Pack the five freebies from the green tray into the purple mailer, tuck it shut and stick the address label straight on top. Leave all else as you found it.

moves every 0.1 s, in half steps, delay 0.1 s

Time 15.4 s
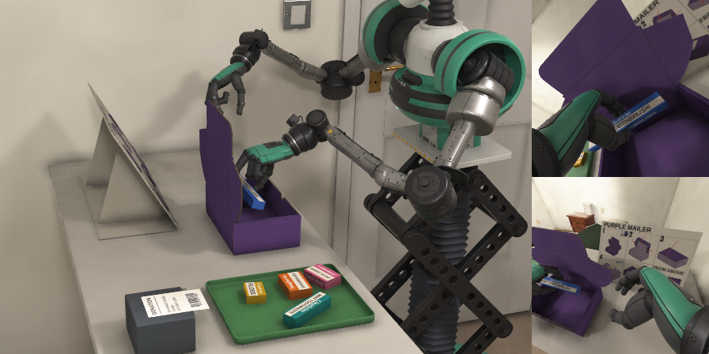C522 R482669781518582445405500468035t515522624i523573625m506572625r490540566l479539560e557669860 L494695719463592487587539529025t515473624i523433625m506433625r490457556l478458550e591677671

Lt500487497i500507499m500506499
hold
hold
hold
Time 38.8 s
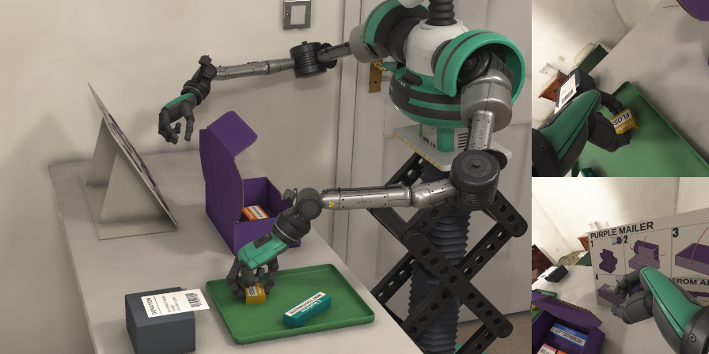C522 R452681765525561425405500469016t515531625i524562626m506562625r490540566l478539560e536652852 L501719641500600500599500516035t515478624i523428625m507427625r491460561l479460555e609659646

L500438504r499500497l500500498
R500498500 L506422527500498500500
L516426553t500487497r500499498l500500498
L524442579500496500500
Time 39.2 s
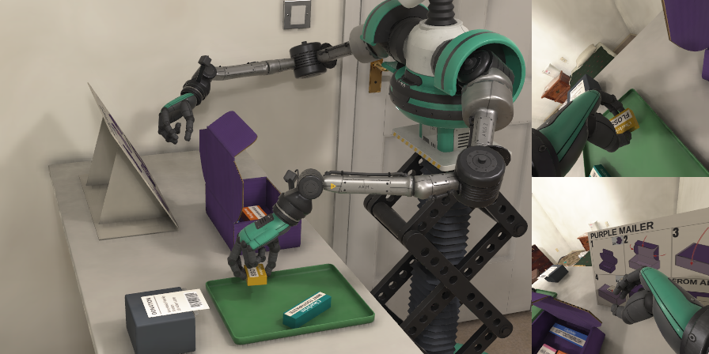C522 R452681765525561425405500469016t515531625i524562626m506562625r490540566l478539560e536652851 L503706645500600500599500517035t515478624i523428625m507427625r490460558l479460553e611655644

L530460593500494500500
L530474602501494497500r499499499l500499499
L528474603501494497500
L528476606502494499500e491506505
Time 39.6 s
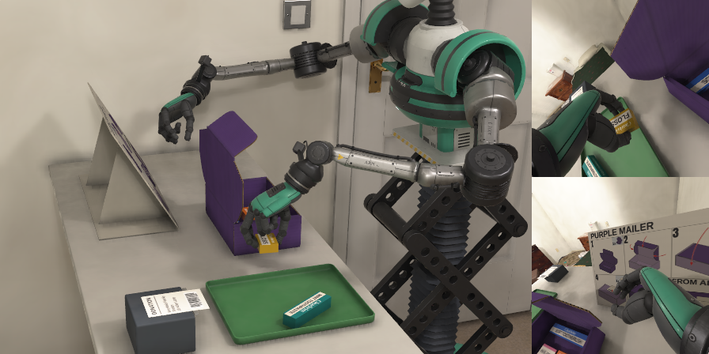C522 R452681765525561425405500469016t515531625i524562626m506562625r490540566l478539560e536652851 L509699665500600500598500521035t515478624i523428625m507427625r490459557l478459552e614655643

L523476606500494500500r500499499l500499499
L514478607
L504484610501496497500
L491488611501494497500
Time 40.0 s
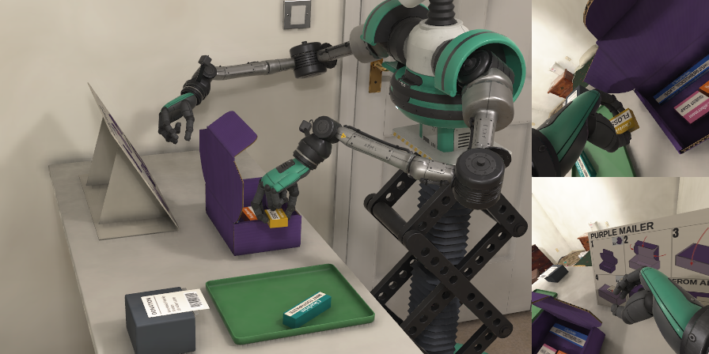C522 R452681765525561425405500469016t515531625i524562626m506562625r490540566l478539560e536652851 L513695686500600500597500525035t515478624i523428625m507427625r490458556l478458551e608660647

L481492609
L473498607500496500500
L468500605500496500500e421524560
L466500606500496500500
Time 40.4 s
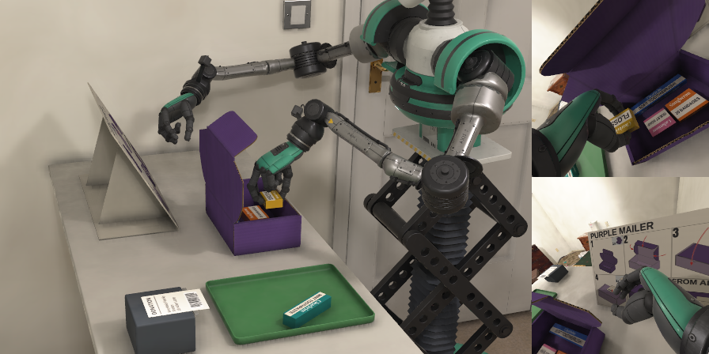C522 R452681765525561425405500469016t515531625i524562626m506562625r490540566l478539560e536652851 L508694708500600500596500528035t515478624i523428625m507427625r490458556l478458551e593666658

L466500606
L468502605500496500500
L467504601
L475514583500496500500
